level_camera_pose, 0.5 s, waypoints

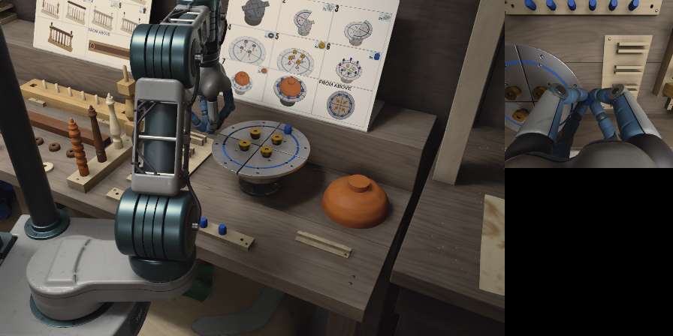R -101 636 1025, -1 100 0, -31 0 95, 12, tips 0 -16 156, 15 0 157, 0 15 156, -16 0 157. Base. Camera 786, 0 60 80, 100 0 0
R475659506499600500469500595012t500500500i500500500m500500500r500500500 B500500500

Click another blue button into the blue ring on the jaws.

R504657518501600503469498595000t500514493i477500487m500480489r523500487
